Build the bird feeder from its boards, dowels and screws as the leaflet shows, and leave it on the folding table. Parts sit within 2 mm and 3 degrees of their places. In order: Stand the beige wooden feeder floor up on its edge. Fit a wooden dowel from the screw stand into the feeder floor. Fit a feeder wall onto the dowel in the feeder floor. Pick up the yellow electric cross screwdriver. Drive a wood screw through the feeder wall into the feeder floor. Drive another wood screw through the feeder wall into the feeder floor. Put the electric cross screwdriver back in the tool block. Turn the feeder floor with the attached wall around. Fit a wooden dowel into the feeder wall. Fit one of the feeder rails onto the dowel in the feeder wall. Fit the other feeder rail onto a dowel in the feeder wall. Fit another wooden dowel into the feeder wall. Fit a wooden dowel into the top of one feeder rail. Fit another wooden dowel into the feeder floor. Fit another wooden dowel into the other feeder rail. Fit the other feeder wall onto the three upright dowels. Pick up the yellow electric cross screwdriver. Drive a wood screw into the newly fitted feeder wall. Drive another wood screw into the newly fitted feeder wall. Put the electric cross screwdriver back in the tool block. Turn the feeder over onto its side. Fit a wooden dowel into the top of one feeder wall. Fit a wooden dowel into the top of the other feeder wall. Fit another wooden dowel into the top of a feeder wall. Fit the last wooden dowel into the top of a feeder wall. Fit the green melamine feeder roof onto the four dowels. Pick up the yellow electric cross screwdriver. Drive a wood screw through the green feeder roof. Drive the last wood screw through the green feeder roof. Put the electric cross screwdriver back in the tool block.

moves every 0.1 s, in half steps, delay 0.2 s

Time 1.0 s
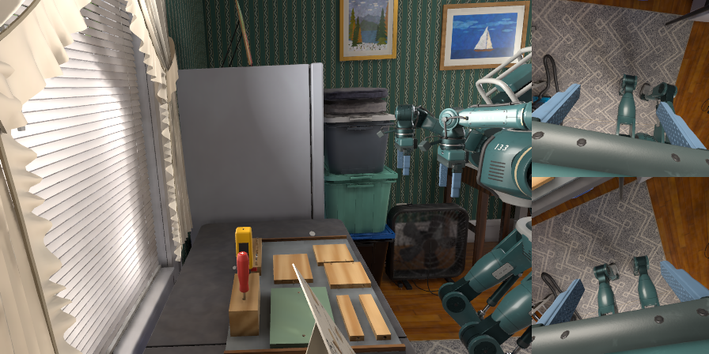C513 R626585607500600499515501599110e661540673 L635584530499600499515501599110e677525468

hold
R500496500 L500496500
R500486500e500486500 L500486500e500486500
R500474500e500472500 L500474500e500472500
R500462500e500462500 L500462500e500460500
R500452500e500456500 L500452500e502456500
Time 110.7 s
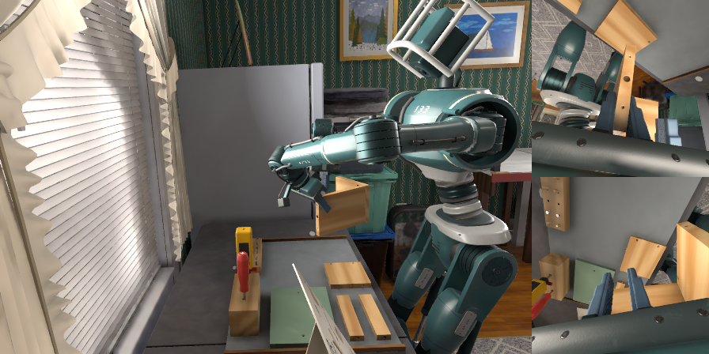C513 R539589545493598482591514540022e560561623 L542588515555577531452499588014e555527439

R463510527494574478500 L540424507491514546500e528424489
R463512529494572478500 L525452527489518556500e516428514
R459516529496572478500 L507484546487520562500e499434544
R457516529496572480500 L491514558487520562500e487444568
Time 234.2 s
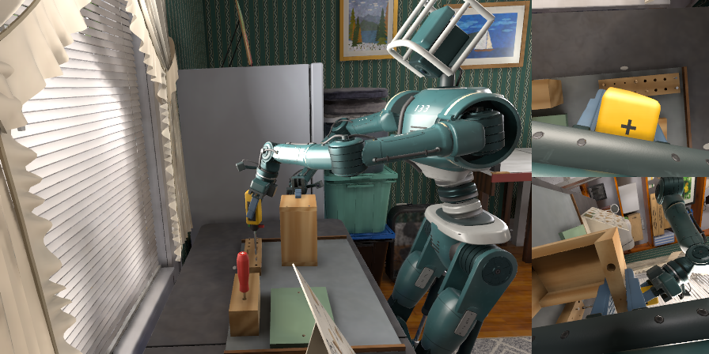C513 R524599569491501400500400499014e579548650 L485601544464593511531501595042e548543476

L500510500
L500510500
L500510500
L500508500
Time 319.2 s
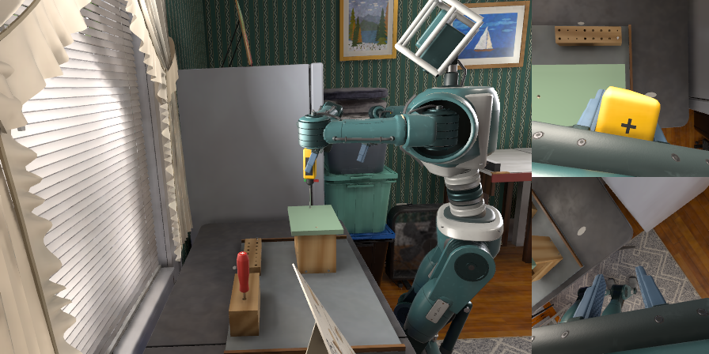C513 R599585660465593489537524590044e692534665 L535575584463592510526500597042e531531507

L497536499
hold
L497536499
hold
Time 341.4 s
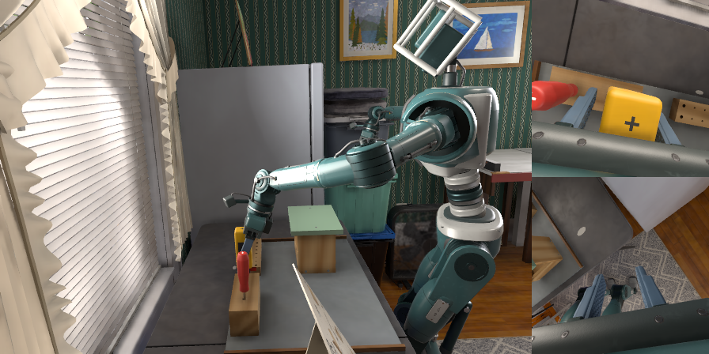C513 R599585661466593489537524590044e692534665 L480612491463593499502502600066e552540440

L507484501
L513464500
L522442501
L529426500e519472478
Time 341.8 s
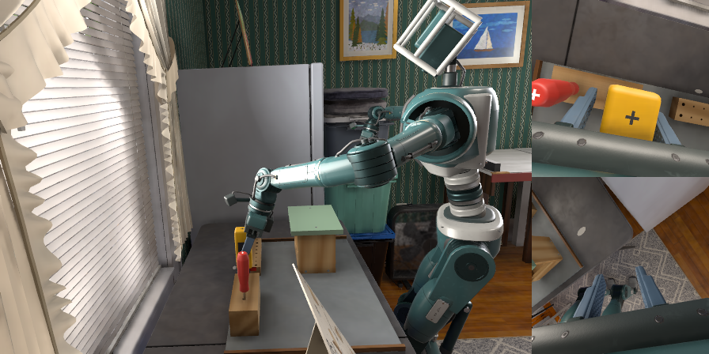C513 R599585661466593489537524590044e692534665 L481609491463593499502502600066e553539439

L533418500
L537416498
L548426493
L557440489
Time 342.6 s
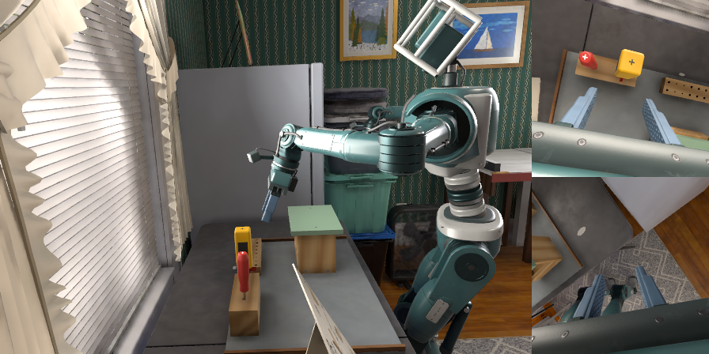C513 R599585661466593489537524590044e692534665 L498582489462593499501502600066e564532429

L500500500
hold
hold
hold
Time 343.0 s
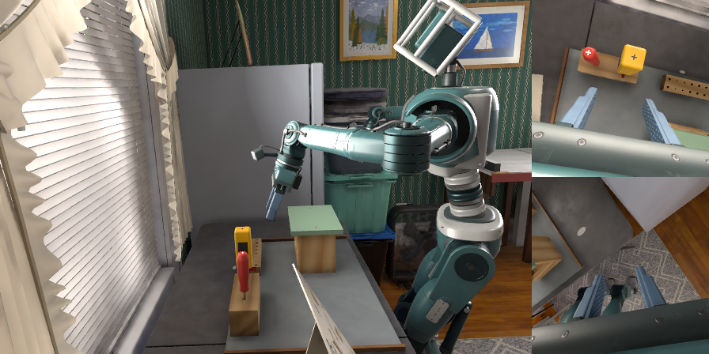C513 R599585661466593489537524590044e692534665 L499582488462593499501502600066e565532428

hold
hold
hold
hold
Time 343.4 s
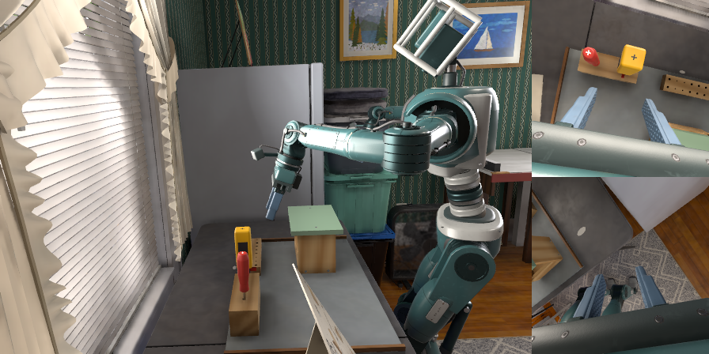C513 R599585661466593489537524590044e692534665 L499582488462593499501502600066e565532428

hold
hold
hold
hold
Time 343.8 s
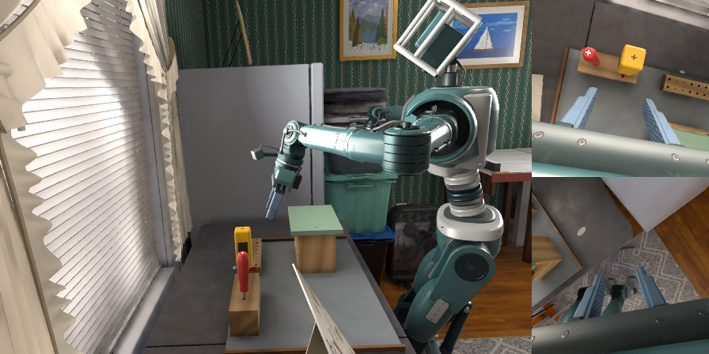C513 R599585661466593489537524590044e692534665 L499582488462593499501502600066e565532428

done
